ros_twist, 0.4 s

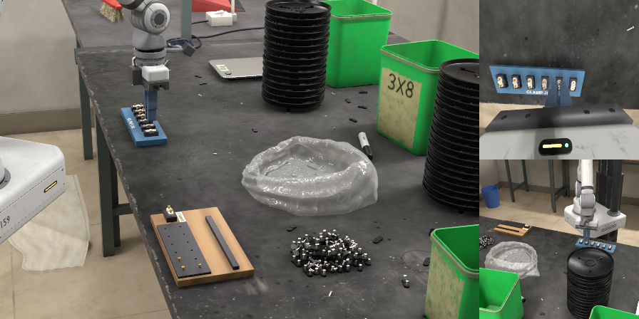R 290 348 813, -1 -1 -100, 70 -72 0, 4. Camera 919 -1003 1385, -27 87 -42, 95 31 3

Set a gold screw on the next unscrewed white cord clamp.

twist: {linear: {x: 0.000, y: 0.000, z: -0.012}, angular: {x: 0.00, y: 0.00, z: 0.00}}
gripper: {position: 0.000}
